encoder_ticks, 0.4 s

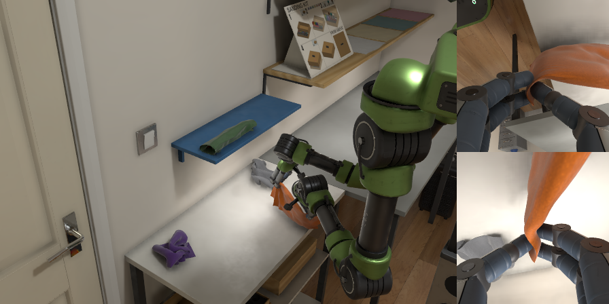R joints -14 13 89 -42 -96 -71, 598 -183 115, 32 0 -95, 9 100 3, 0, tips 0 -8 143, 12 9 145, -12 7 145. L joints -37 -8 110 5 -49 -157, 407 -93 121, -1 -42 -91, 93 -34 15, 0, tips 0 6 143, 12 -8 146, -12 -7 145. Torso joints 715. Camera -189 1071 1093, 55 -67 -50, -76 -64 1
1894,2194,3055,1569,950,1244,0,0,-8,143,12,9,145,-12,7,145,1627,1955,3300,2111,1489,258,0,0,6,143,12,-8,146,-12,-7,145,715

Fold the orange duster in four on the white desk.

1846,2234,2943,1568,973,1343,0,0,-3,141,12,3,143,-12,4,144,1699,1936,3267,2148,1526,219,0,0,0,141,12,-3,143,-12,-3,143,715
